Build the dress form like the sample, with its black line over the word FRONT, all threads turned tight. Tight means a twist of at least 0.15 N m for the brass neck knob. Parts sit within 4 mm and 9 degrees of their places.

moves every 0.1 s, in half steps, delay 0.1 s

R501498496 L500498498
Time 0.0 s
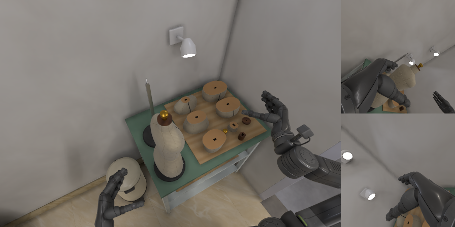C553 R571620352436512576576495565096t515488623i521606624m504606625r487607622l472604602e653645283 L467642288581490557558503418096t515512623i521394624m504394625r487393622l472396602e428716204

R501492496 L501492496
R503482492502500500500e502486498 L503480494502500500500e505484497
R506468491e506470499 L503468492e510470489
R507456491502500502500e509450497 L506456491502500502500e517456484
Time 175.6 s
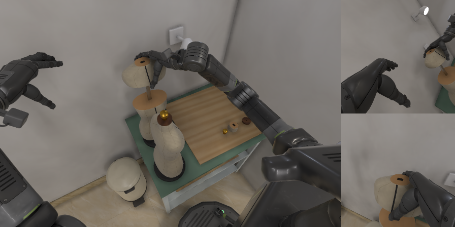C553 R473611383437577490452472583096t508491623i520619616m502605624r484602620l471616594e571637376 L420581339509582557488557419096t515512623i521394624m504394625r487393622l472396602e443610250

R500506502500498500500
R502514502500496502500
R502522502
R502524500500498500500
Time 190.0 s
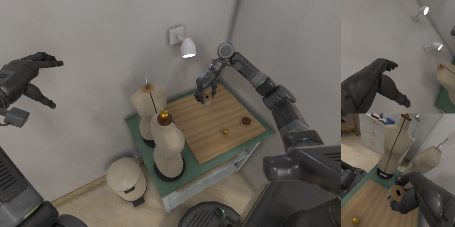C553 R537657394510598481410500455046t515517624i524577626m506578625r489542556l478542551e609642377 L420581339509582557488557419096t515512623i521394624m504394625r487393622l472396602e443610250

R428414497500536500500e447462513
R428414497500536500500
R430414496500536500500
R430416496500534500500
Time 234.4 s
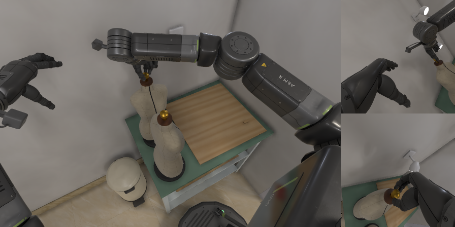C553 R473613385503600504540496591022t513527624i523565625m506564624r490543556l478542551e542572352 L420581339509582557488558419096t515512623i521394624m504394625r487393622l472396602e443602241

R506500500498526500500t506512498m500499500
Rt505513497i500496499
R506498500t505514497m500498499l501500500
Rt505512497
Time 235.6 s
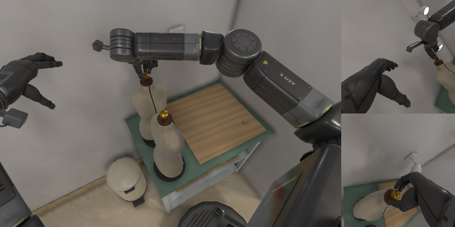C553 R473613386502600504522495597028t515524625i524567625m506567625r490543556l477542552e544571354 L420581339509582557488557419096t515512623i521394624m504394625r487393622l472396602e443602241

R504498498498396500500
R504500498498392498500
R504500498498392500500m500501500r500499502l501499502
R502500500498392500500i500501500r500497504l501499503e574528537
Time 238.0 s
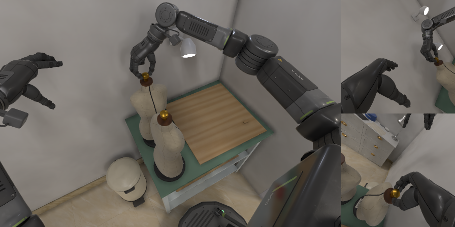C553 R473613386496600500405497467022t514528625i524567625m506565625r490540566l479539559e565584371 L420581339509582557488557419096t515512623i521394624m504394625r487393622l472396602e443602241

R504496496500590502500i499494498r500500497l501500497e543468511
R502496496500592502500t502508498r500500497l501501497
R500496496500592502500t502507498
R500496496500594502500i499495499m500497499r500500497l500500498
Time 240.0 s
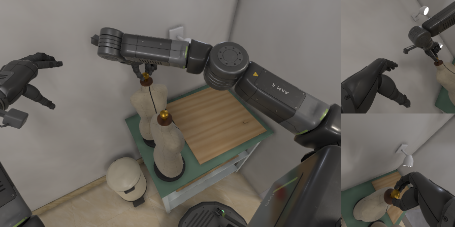C553 R473613385504600504555495583023t513527625i523565625m506564625r490542559l479541553e534574344 L420581339509582557488558419096t515512623i521394624m504394625r487393622l472396602e443602241

R504500500498470500500t500499500i500502501m499501500l500501499
R506500500496446500500i500503500m499502500e560480558
R508498501498430500500t501498500i500503500m500503500
R508498499498416500500t500497500i500504500m500504500
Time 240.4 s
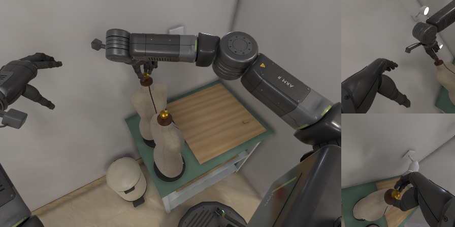C553 R473613386503600504531495595027t514525625i524568625m505566625r490542557l478542552e541571352 L419581339509582557488558419096t515512623i521394624m504394625r487393622l472396602e443602241

R506498498498402500500i500502500e592492566
R504500498498396500500
R504498498498392500500t501500500r500500502l501498502
R502500500498392500500m501501500r500499506l500499503e581524543
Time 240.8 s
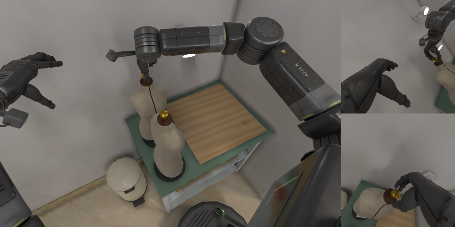C553 R473613386500600505463495593032t514523625i524570625m505569625r490542557l478542552e560569365 L420580339509582557488558419096t515512623i521394624m504394625r487393622l472396602e443602241

R502498500500392500500l501497504
R502498500500396500500l500499505
R502498500498402500500r500500502
R500498502498408502500r500500502
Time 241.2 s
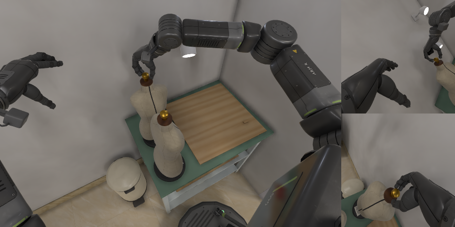C553 R473613386498600504409496542032t514523625i524570625m506570625r490541563l478539557e574575372 L420580339509582557488557419096t515512623i521394624m504394625r487393622l472396602e443602241

R498498500498410502500t501501499r500500502l501500502
R500498500500412500500
R500498498500416500500r500499501
R500498498500418500500r500499501
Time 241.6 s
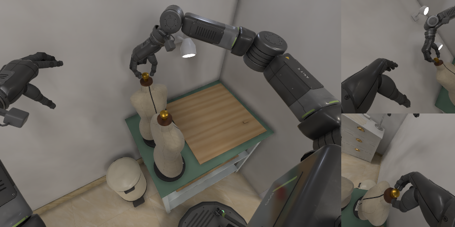C553 R473613386496600501402497480031t515524624i524570625m506570625r490541565l479539559e572583373 L420581339509582557488557419096t515512623i521394624m504394625r487393622l472396602e443602241

R500498496500436502500
R502500496502466502500
R504498498
hold
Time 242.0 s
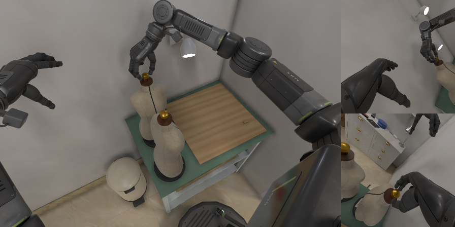C553 R472613386495600499416496446031t515524624i524570625m506570625r490540566l479539560e560584368 L420581339509582557488557419096t515512623i521394624m504394625r487393622l472396602e443602241

hold
hold
R502500498500504500500t500501500i500497500m500497500
R502500496500506500500t500504500i500495500m500495500
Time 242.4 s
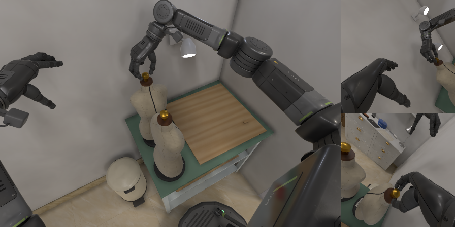C553 R473613386495600500416496447031t515524624i524570625m506570625r490540566l479539560e560584368 L420581339509582557488557419096t515512623i521394624m504394625r487393622l472396602e443602241

R502500496500508500500i500495500m500495500
R504498498500514500500
R504498498500542500500
R504498498500574500500t501508498i499495498m500496498r500501498l500500498
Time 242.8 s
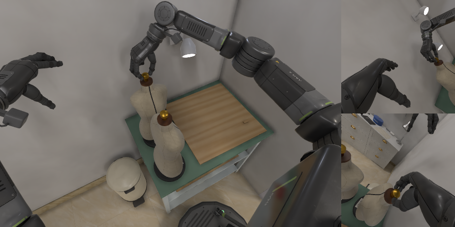C553 R472613386496600500411496455024t515527624i524566626m506565625r490540566l479539560e562585369 L420581339509582557488557419096t515512623i521394624m504394625r487393622l472396602e443602241

R504498498500590500500t502516496i498491498m500492497r500500497
R504496498500592502500t502517495i498491497l501500497
R504496496500594502500i498489497m499491497r500500497
R502496496500594502500t502515496r500500497l501501497e496476496
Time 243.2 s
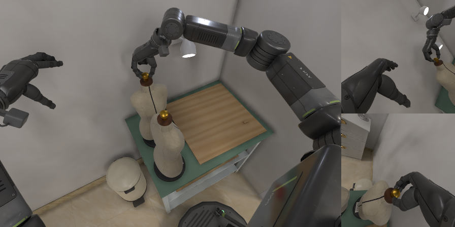C553 R473614386497600503401496516020t515529624i524566625m507564625r490540563l479539557e574583374 L420580339509582557488557419096t515512623i521394624m504394625r487393622l472396602e443602241

R502496498500596500500t502512497i499490498m500493498
R502496498498600500500t502511497i499492498m500494498r500500497l500500498
R502496498500608500500t501509497i499493498m500496498l500500498
R502498498500614500500t501507498i499495498r500501497l500500498e413472454
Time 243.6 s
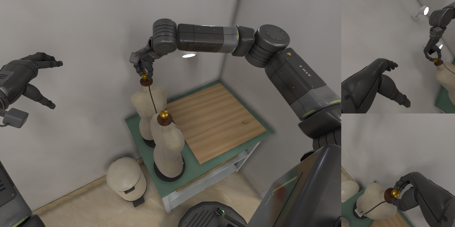C553 R473613386499600504435496576020t515529624i524565626m506563625r490540560l479540554e570578372 L420581339509582557488557419096t515512623i521394624m504394625r487393622l472396602e443602241

R502496498502616500500t501505499i499496499m500498499l500501498
R502496498502610500500t501507499i499496499
R502496498502606500500t501511498i499494499m500497499r500501499l500501499e395498421
R504496498500582500500l500501499
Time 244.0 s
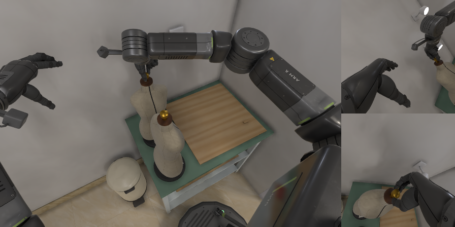C553 R473613385502600504510496599021t515527624i524565625m506563625r490541558l479540552e552574361 L420581339509582557488557419096t515512623i521394624m504394625r487393622l472396602e443602241

R504496498500542500500r499501499
Rt502508498m500497499r499501499l500501499
Rt503505499i499496499m500498500
Rt503504499r500500501l500500501
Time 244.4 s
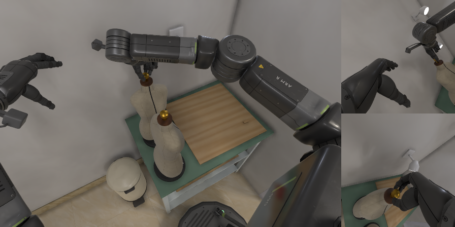C553 R473613385504600503537496593021t514528624i524565626m506564625r490542557l478542551e541574352 L420581339509582557488558419096t515512623i521394624m504394625r487393622l472396602e443602241

Rt502503499i499497499m500499500r500500502l501499502
Rt501503499i499498499m501500500r500499503l501498503
R504498500t501502500r500499504l501499503
Rt501504500l501499503
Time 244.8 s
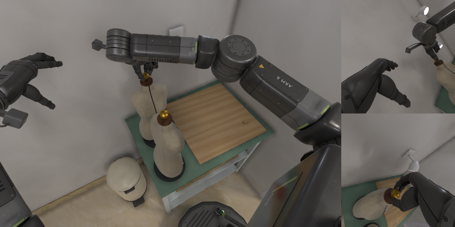C553 R473613385504600503537496593022t515527624i524565625m506564625r490541559l479540554e541574352 L420581339509582557488558419096t515512623i521394624m504394625r487393622l472396602e443602241

Rt501507499i499496499m499498499l500500501
Rt501508498m499498499r500501499l500500499
Rt501506498r500501498
Rt501504499i500497500m500499500
R504496502500498502500t500501500i500499500m501500500r500500501l500500501
R504496500500488502500t500499500i500501500m500501500
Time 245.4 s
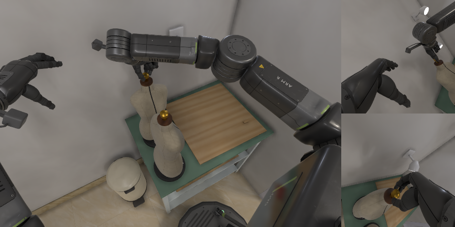C553 R473613385504600503537496593022t515527624i524565625m506563625r490542560l478540554e541574352 L420581339509582557488558419096t515512623i521394624m504394625r487393622l472396602e443602241

R504498500500456500500t500499500i500502500m500502500
R504498500500422500500t500498500i500503500m500502500r500499501
R506498502500400500500t500497500i500503500m500503500e596498568
R506498502500390500500t500497500m500503500
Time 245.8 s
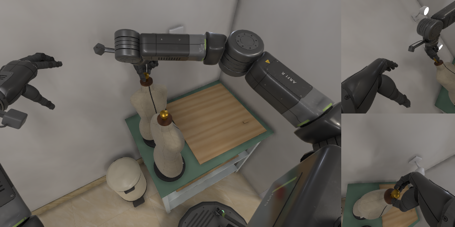C553 R473613386502600504508496600026t515525624i524567626m506565625r490541561l478540555e550574360 L419581339509582557488558419096t515512623i521394624m504394625r487393622l472396602e443602241

R506498500498386500500i500502500m500504500
R504498498498384500500t501500500r500500502l500500502e585526543
R502498500500390502500t500501500
R500498500500398502500r500500502
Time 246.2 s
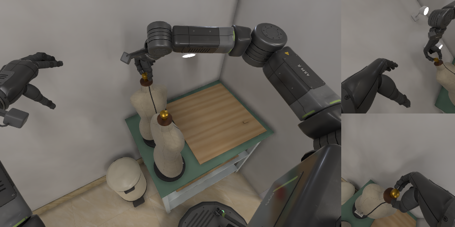C553 R473613386500600504434497575032t515523624i524569626m506569625r490541562l478540556e569576371 L420581339509582557488557419096t515512623i521394624m504394625r487393622l472396602e443602241

R500498500498404502500r500500502l501500502
R500498500498406500500r500500502
R500498500500408500500
R500498500500408502500r500500501l500499501
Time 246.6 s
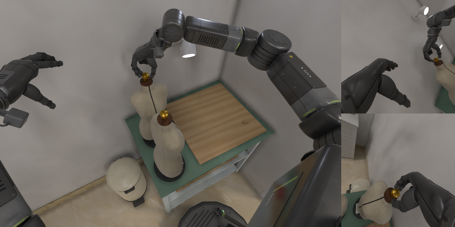C553 R473613386497600502401497514031t515523624i524570626m506570625r490541565l478540558e574583374 L420581339509582557488557419096t515512623i521394624m504394625r487393622l472396602e443602241

R500500498500412502500
R500498498500422500500
R500498496500450500500
hold
